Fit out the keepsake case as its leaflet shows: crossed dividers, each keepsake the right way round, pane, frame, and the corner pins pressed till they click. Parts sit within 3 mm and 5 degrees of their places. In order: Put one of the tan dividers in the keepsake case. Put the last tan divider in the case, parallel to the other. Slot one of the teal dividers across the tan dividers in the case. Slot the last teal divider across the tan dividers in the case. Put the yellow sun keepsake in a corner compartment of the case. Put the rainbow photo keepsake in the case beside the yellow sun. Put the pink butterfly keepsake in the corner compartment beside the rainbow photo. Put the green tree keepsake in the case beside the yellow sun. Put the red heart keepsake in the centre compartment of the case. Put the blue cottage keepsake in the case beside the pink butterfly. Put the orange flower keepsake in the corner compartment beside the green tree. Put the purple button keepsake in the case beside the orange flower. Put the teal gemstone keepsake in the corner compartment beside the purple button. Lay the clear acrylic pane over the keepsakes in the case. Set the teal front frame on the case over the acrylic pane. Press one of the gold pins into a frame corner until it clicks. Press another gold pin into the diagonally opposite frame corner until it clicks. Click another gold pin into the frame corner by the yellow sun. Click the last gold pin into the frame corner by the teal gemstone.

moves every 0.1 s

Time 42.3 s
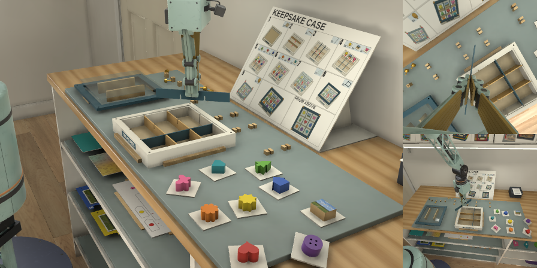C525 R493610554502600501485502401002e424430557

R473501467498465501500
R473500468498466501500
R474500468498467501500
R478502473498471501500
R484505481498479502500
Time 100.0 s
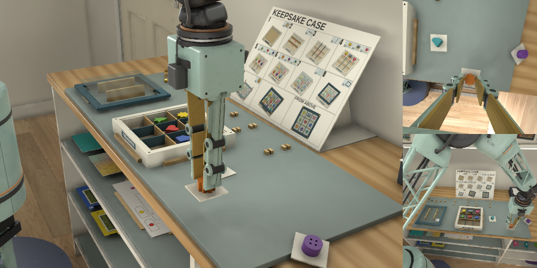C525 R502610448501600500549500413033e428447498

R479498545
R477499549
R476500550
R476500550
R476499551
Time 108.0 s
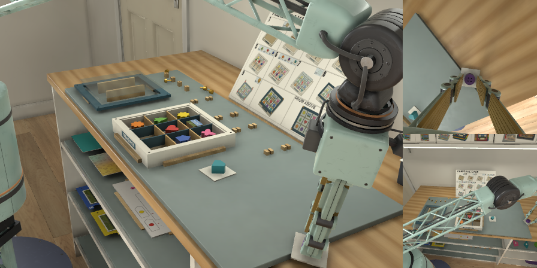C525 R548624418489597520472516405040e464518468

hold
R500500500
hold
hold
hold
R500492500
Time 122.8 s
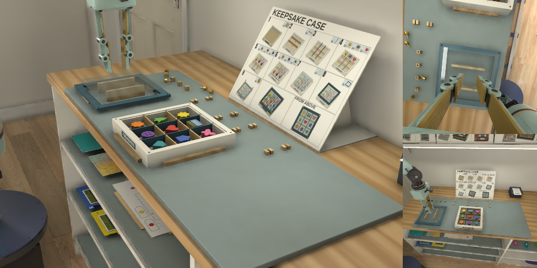C525 R437608604501600499413501451040e371426620

hold
hold
hold
R499500499501499500475
R492500493506496502500
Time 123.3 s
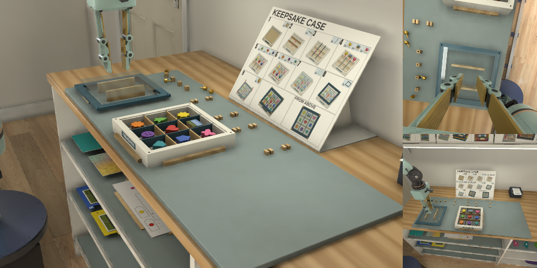C525 R437608604501600500413501451040e371426620

R485500487511493503500
R484501484515492502500
R485503485517493500500
R487504485518493498500
R488504486518493496500
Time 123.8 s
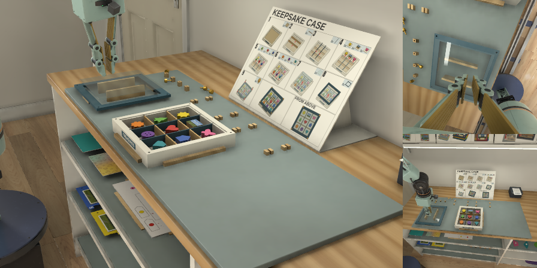C525 R430608598498598522419511442015e370429604

R488504486518494495500
R488505486519496491500
R488506485520498488500
R487506485520499486500
R488508487518500484500
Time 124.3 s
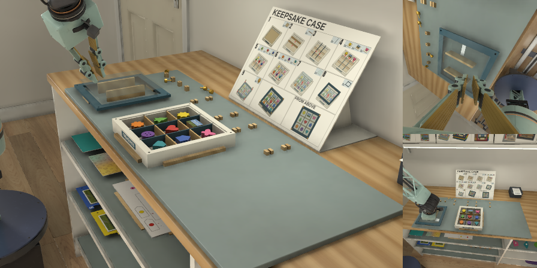C525 R423611589511583555430546446015e369438578

R487508488517502481500
R487508488517505479500
R487510488515508478500
R488511489513510477500
R488511491511512476500
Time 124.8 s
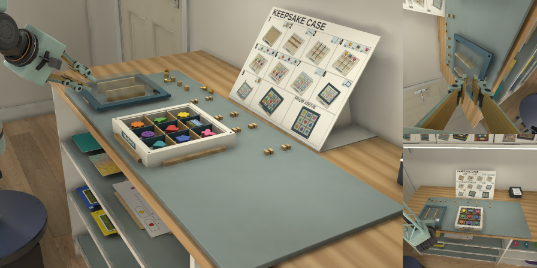C525 R417616583544555571451581468015e363455545

R490513491508514477500
R493514494505512483500
R498514497503507491500
R503511501
R509506504
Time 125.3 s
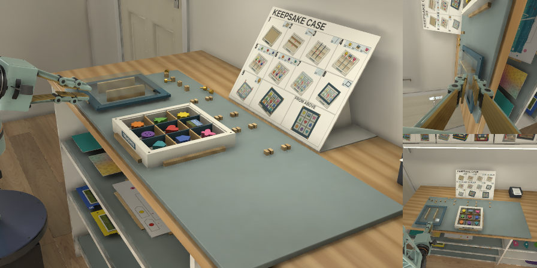C525 R415622580567534566469594483015e359475523

R513502507500500500500
R513501508501500499500
R510500507503500495500
R505499503507500487500
R501498500509500483500
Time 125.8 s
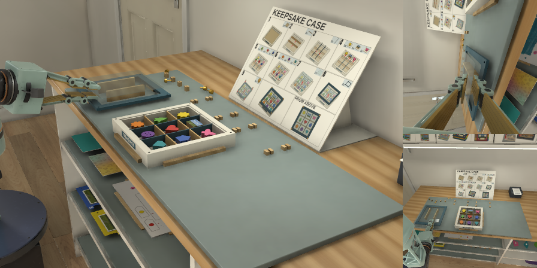C525 R420622584569526568477596487015e366483521

R500499498510501484500
R500498500507501488485
R499500500504501493500
hold
R500500500
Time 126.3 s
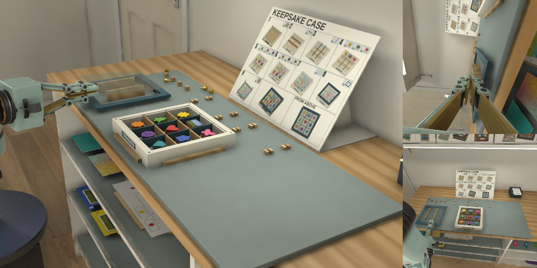C525 R420622583572507569494600496001e367499511

hold
hold
hold
R500490500
R500480499
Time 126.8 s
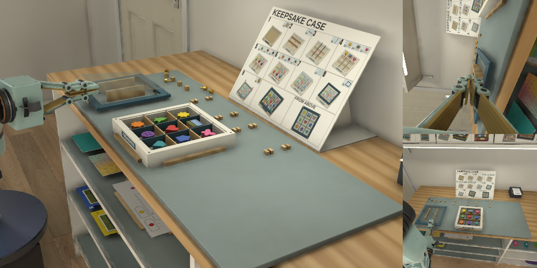C525 R420620583572507569494600496001e367498512

R502478494
R506482485
R512490472501499499500
R518497460
R521501452501500500500
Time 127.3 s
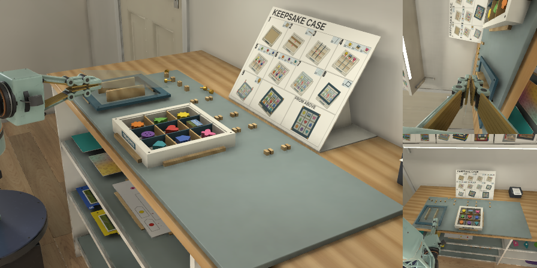C525 R425613572571508570493600495001e364488516

R522500450
R522500449500503500500
R522500450499504500500
R522500450
R523500450500504500500
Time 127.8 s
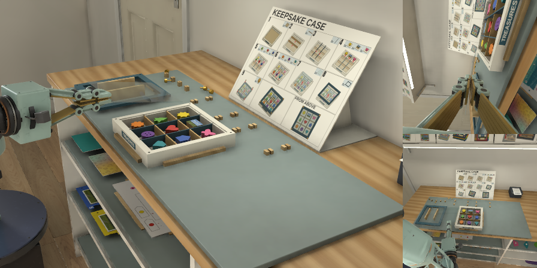C525 R437613543570510571491599495001e362491513

R523501449
R522501450500503500500
R522501450
R522500451500504500500
R519501456
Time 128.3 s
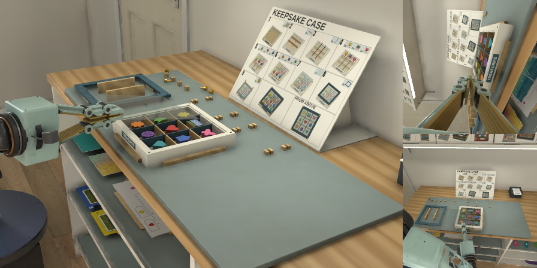C525 R449613517569512571489599494001e363499509

R517502462
R516503467
R515505471500503499500
R513505476
R510505483
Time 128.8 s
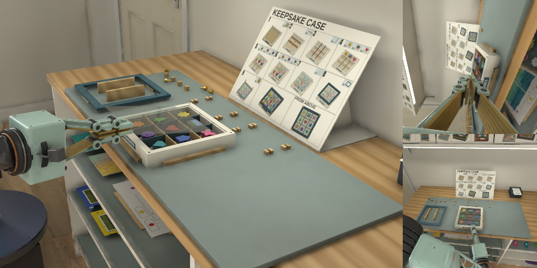C525 R456615501570512570489599494001e364509505

R505503491
hold
hold
hold
hold
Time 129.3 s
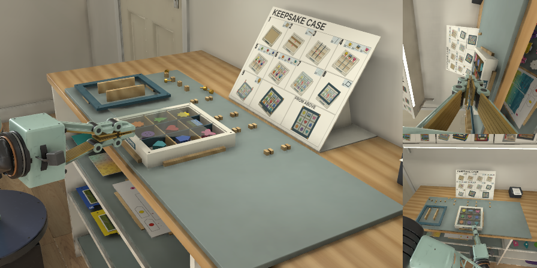C525 R457615500572511569490599494001e364510504

R501509500502499498500
R500517500503500495500
R500521501504500494500
R499517501504501494500
R500513501503501496500
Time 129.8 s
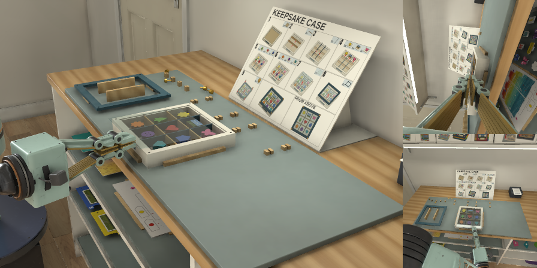C525 R457623500572503569498600498001e365522500

R500509500503500497500
R500505500502500498500
R500502500500500499510
R500500500500501500506
hold
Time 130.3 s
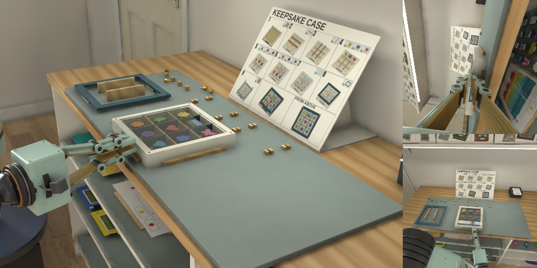C525 R457625500573499569500600500015e366526499

R500500500500500500500
R499500500
R492500496
R485500492500500501500
R486498493498501502500
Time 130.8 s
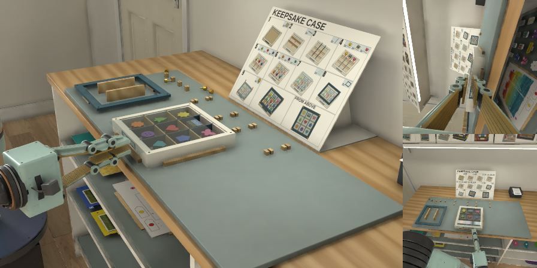C525 R453625498573500568500600500012e364526498

R492496499496501504488
R497490505493503508500
R499486508490504512500
R502484512488505514500
R506487515488505515500
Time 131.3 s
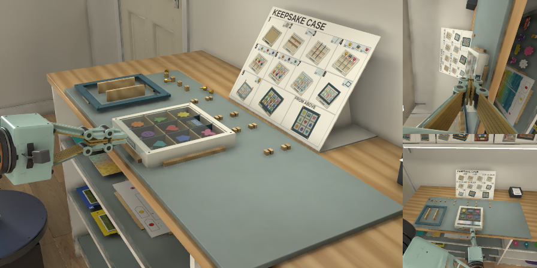C525 R452619502577521561483598487000e360504505

R513490524489506515500
R520494533489506515500
R526497539490506516500
R527497538490506516500
R523498532491506514500
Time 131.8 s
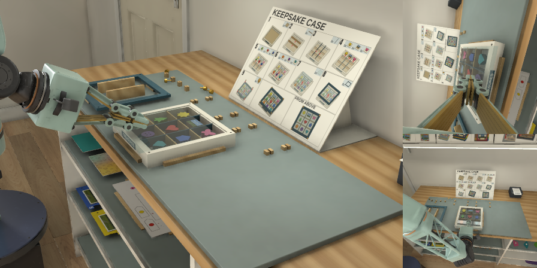C525 R464617519575549546458587475000e367476527

R517499525492505511500
R512502517
R510505513498500503500
R508510508
R509510508
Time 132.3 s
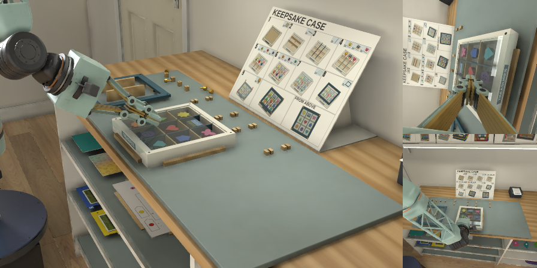C525 R470619527572557540450582472000e373468538

R511507507
R513503508
R515502509
R516503509
R514503509
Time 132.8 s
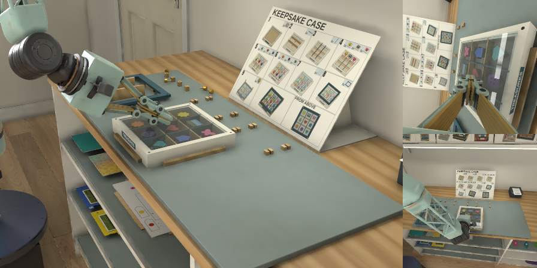C525 R477620531572557540450582472000e378469541

R510503508
R506502508
R505502509
R503502507
hold
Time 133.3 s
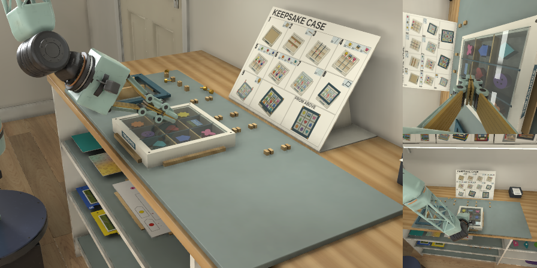C525 R479620534572557540450582472000e380469543

hold
hold
R499502503
R498502504
R498502505
R498502504
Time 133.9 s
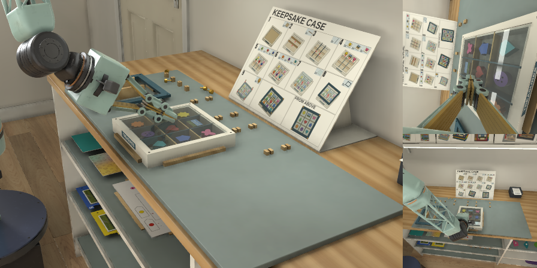C525 R478621536572557540451582472000e380469543

R499502504500500501500
R499502502
hold
hold
R498490504500500500520
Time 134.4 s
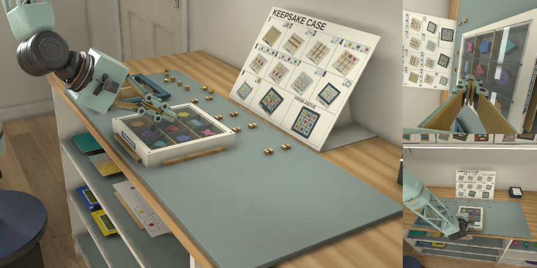C525 R478621536572557540450582472000e380468544

R496479507500500501500
R496475509501499503500
R497482510502498506540
R497488517502497511500
R496489526502496516500
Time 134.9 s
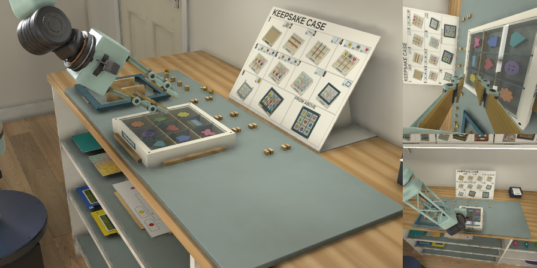C525 R476612541568561541446579473032e377459552

R495491534501496519500
R494493538499496520500
R492494542496497520500
R492495545495497520500
R491495548493497520500
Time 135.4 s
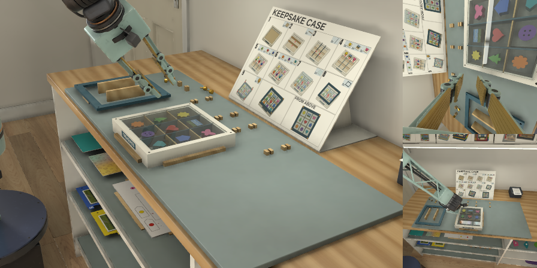C525 R473608562540581543423555468040e380447572

R491497550491498519500
R490498554489498518500
R489499555488498516500
R490500555487498514500
R489501554486498512500
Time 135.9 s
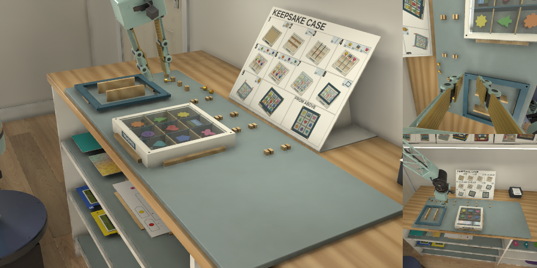C525 R467607589514596526412524459040e383438599

R489503552486498510500
R489503551487498508500
R490505547488498505500
R491508541490498504500
R493509531493498503500
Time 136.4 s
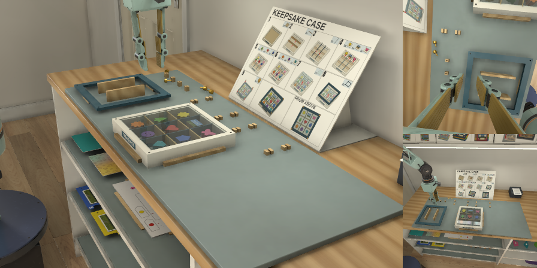C525 R462609615502600503412504453040e385434624

R496509520497498502500
R498511509500499502500
R499514503
R500512501
R499506500
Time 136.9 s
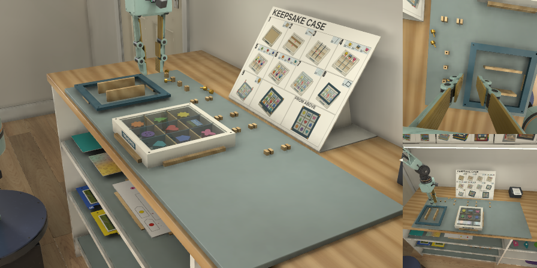C525 R461615620500600500413500452040e389437628

hold
hold
R500508500500500500493
R500516500
R500521500
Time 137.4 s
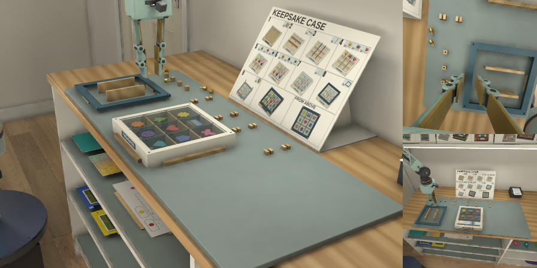C525 R461619620500600500412500452033e392439628

R500518500500500499500
R500515500
R500511500
R500506500
hold
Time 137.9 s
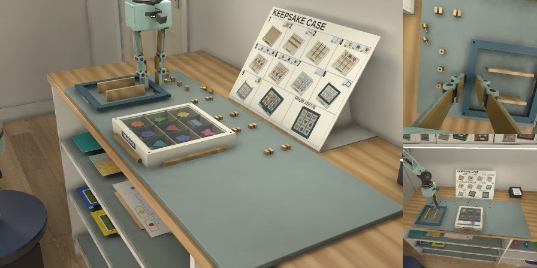C525 R461626620500600500412500452033e396442627

R500500500
R500500500500500500476
hold
hold
hold
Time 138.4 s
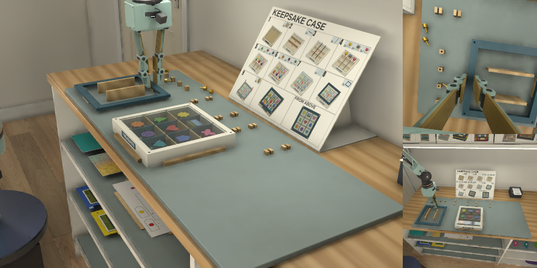C525 R461626620500600500412500452020e396442627

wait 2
R500495500
R500485500
R500474499
R501467498
R504470491
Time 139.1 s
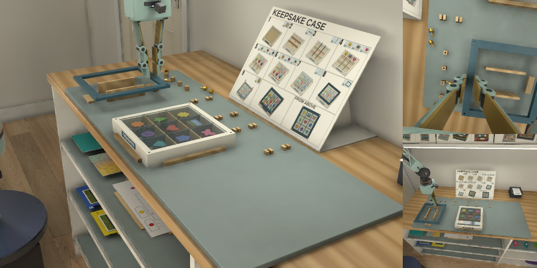C525 R461618620501600500412501452020e390437628

R509480480
R515492467
R520498456
R522501449
R522501448
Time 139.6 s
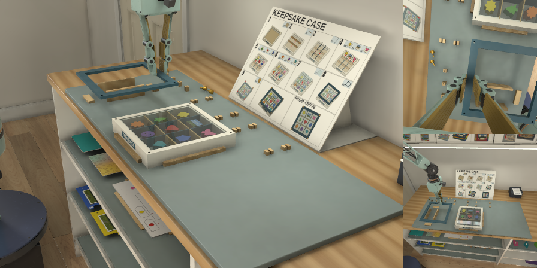C525 R469611602499600502413500451020e391440618

R523501448498500499500
R523501448
R523501447
R523501448
R522501451
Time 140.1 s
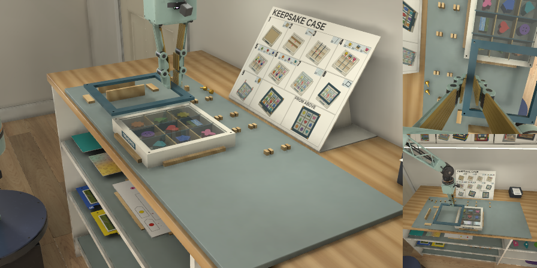C525 R481611575499600502413500451020e398449602

R520501455
R516501464
R511501474
R507501484
hold
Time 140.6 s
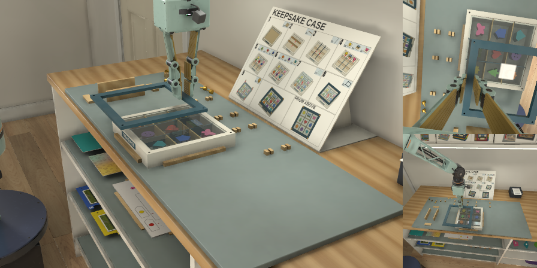C525 R488611557500600501413500451020e402455593

hold
hold
hold
B497496500
B489487500
